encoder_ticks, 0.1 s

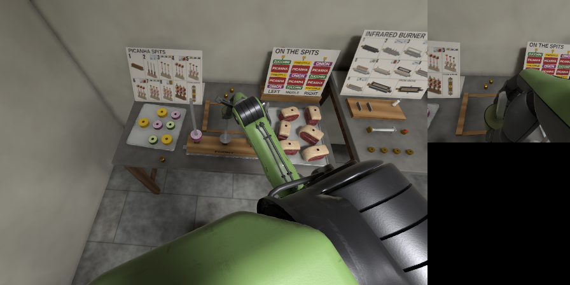R joints 2 18 119 -80 65, 514 -259 326, 34 27 -90, 64 -77 1, 42, tips 15 19 124, 23 75 125, 6 78 125, -10 43 55. Torso joints 875. Base. Camera 111 -27 893, 46 -20 -87, -40 -92 0
2075,2255,3403,1136,2784,42,15,19,124,23,75,125,6,78,125,-10,43,55,875,0,0,2048

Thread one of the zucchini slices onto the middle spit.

2041,2247,3333,1246,2771,27,15,27,123,23,72,125,6,72,124,-10,44,55,875,0,0,2048
